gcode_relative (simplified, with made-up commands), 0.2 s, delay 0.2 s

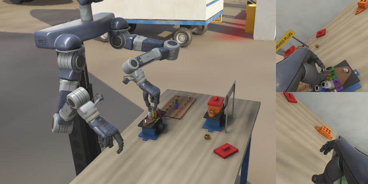R 383 -393 1006, 0 0 -100, 100 1 0, 69, tips 15 5 125, 24 88 126, 6 89 126, -10 40 66, -21 39 60. L 383 -17 1004, 1 0 -100, -100 -1 -1, 0, tips 16 -36 124, 16 -58 125, 7 -44 66, -10 -42 59, -22 -40 54. Base. Camera 992 -1176 1668, -47 79 -40, 87 48 -7

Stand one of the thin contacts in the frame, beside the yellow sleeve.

T1 G91 G1 X0.0 Y0.0 Z0.0 A0.0 B0.0 C0.0 S69.4
T2 G91 G1 X-1.0 Y-1.2 Z-1.1 A0.0 B0.0 C0.0 S0.3
